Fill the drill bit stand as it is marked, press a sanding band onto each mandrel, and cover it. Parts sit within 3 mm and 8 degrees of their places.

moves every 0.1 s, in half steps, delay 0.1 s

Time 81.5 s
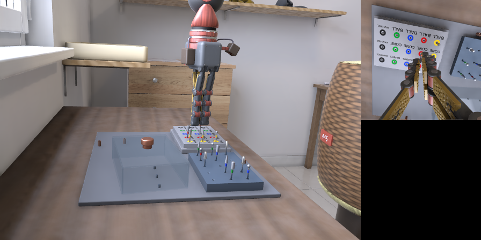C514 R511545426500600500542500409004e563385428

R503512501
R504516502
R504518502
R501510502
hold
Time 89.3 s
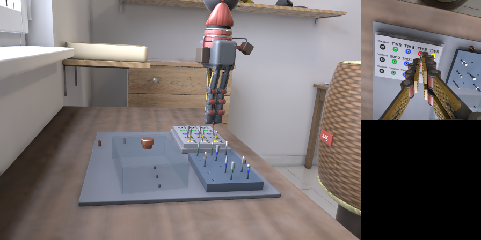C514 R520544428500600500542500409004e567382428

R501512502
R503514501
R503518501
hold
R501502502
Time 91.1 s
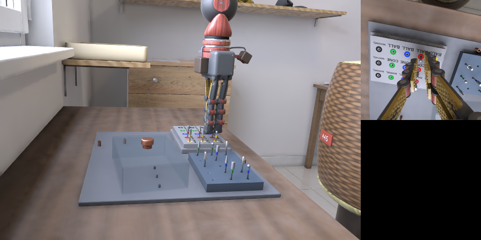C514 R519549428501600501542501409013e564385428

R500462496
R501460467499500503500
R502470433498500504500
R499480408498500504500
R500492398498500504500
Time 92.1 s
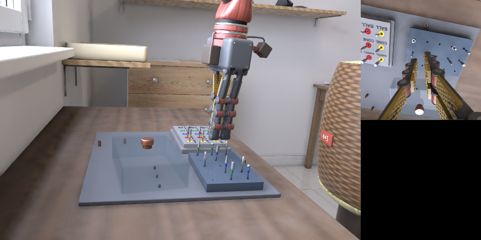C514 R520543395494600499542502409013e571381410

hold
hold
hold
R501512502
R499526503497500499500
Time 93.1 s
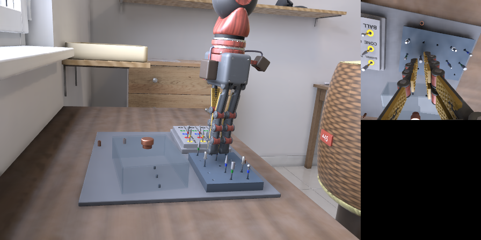C514 R519550393495600498542500409011e566386408

hold
hold
hold
hold
R504482502
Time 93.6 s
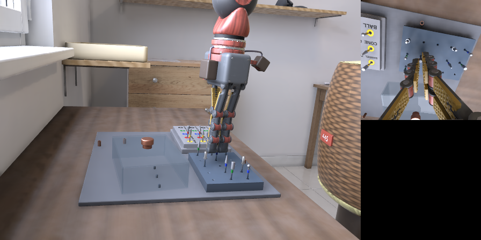C514 R519549393495600498542500409005e566386408

R504464502
R501442506
R499432517
R483442545
R468462575500500496500
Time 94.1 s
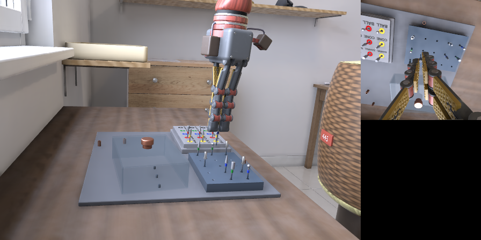C514 R519537396494600498542500409005e573379411

R461484591501500495500
R457494595502500496500
R461498595505500497500
R463500594505500497500
R468516584
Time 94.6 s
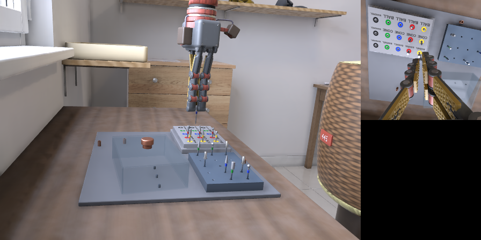C514 R507534420499600498542499409005e569379424

R474530569502500499500
R485540541
R495538515
R503524501
hold
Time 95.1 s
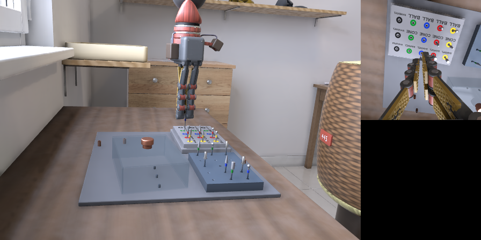C514 R502543432500600499542499409005e561386431

hold
hold
R501502502502500499500
R500508500
R502512499
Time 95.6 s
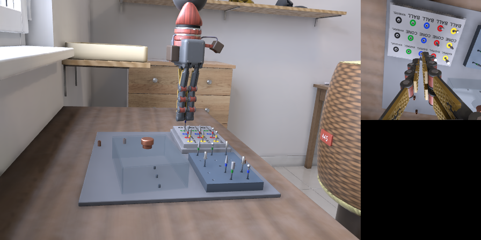C514 R502544432500600500542500409005e560387431

R503512501
R504516502
R504518502
R501510502
R501502502
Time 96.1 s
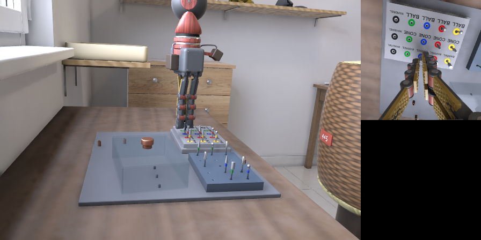C514 R502549432500600500542500409005e558390431

hold
hold
R501500502500500500510
R501500502500500500507
hold
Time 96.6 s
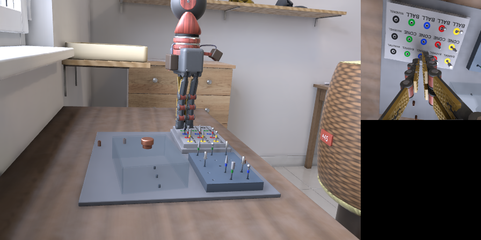C514 R502549432501600500542500409005e557390431

hold
hold
hold
hold
hold
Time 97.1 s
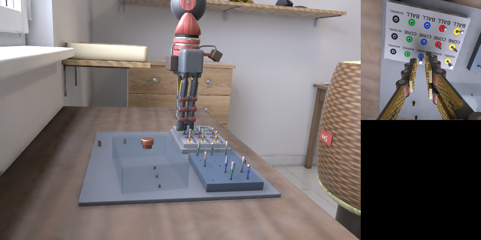C514 R502549432500600501542500409016e557391430

hold
hold
R503480501
R504464495
R513460471
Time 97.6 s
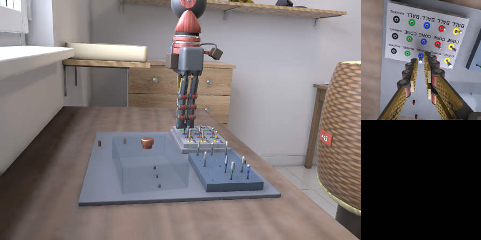C514 R502547432500600501542500409013e558390430

R525470441
R532482416
R535492402
R538496399
R539496400
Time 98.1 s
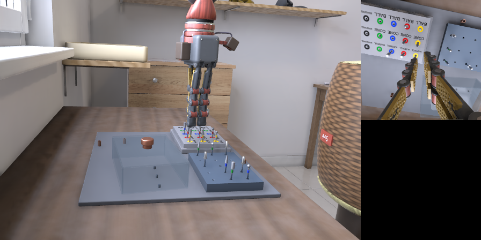C514 R509542412500600501542501409013e564384421

R537496401
R536498404
R535500410
R531502419
R523508440
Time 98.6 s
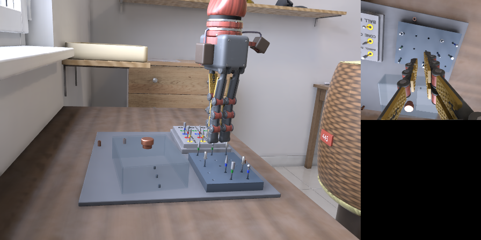C514 R519542386500600501542501409013e569383405

R515514463
R509510483
hold
hold
R502498503498500501500
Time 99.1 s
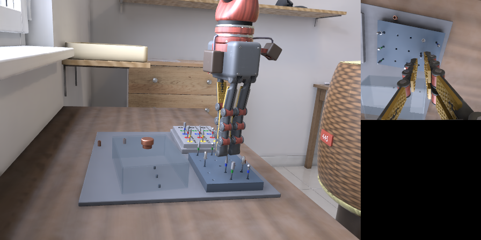C514 R522544378500600501542500409013e570385400

R503498501
hold
hold
hold
R501516502498500501500
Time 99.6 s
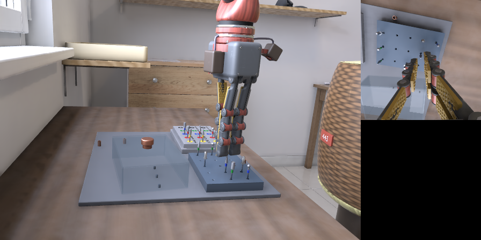C514 R522545378500600500542500409013e570384400

R501532502
R504528502
R500512500
hold
hold
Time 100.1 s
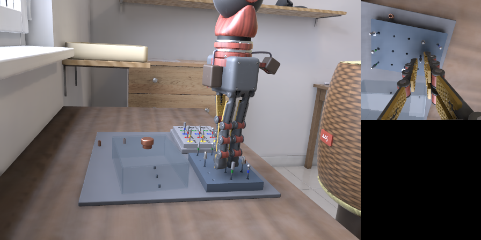C514 R522551378500600499542500409013e567388399

R502496503498500501487
R502498503
hold
hold
hold
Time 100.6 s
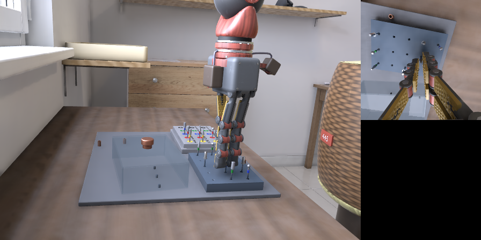C514 R522551378499600499542499409005e567388399

hold
R501498502
hold
hold
hold
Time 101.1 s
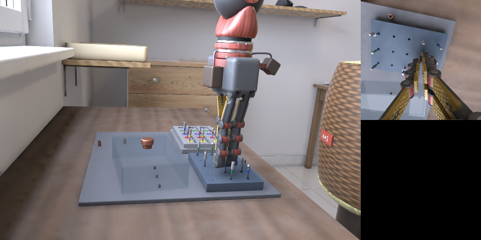C514 R522551378499600499542499409004e566389399

R503482501
R502464503
R501440509
R500428519
R491440552502500499500
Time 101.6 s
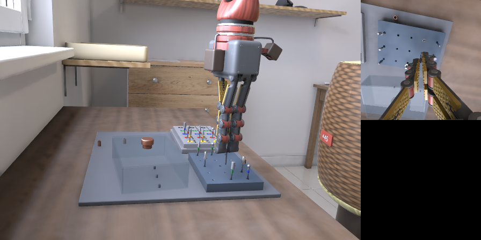C514 R522542380499600499542499409004e570384401

R484464584
R480486603
R477494607
R480498607
R481498605
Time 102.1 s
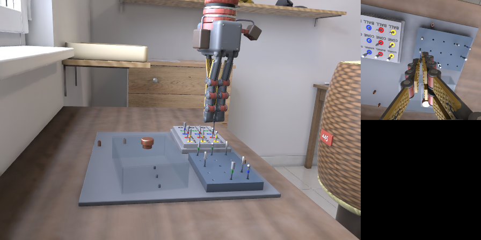C514 R516535403500600498542499409004e572378414

R481498605
R482500603
R484514595
R486530578
R491540547
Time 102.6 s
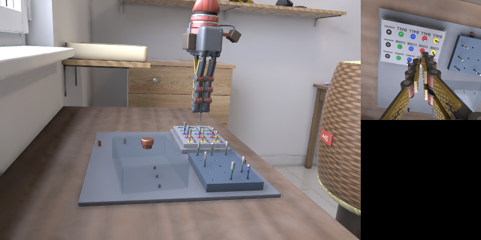C514 R511539431500600499542499409004e567381430

R497540518
R502526503
hold
R503496501500500500500
hold
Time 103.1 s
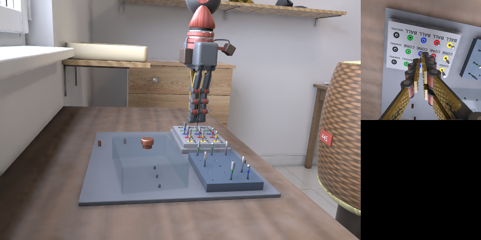C514 R510545434500600500542500409004e563385432

R501498502
hold
hold
R503502501
R503506501
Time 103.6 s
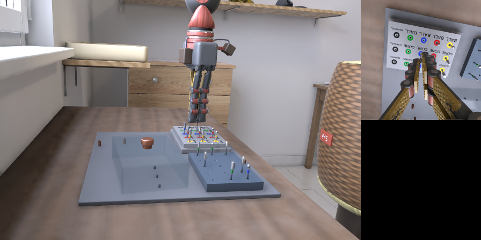C514 R510545434500600500542500409004e563385432

R503510501501500502500
R503512501
R503516501
R501516502
R501510502
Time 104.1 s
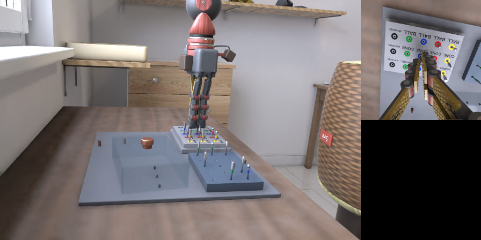C514 R510549434499600500542501409004e561388432

hold
hold
R503500501500500500510
R503500501500500500507
hold
hold
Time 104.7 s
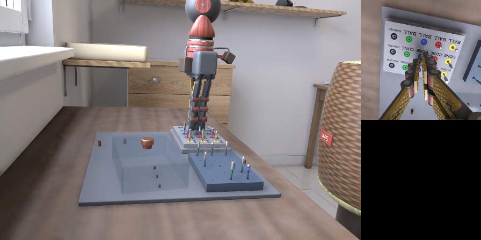C514 R510550434499600500542501409004e561389432

hold
hold
hold
hold
hold
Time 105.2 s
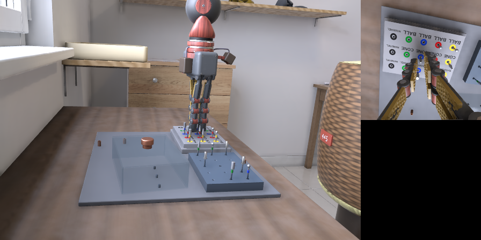C514 R510550434499600500542501409013e560389432

R501476502
R502456496
R512454470
R523468437501500497500
R529482415
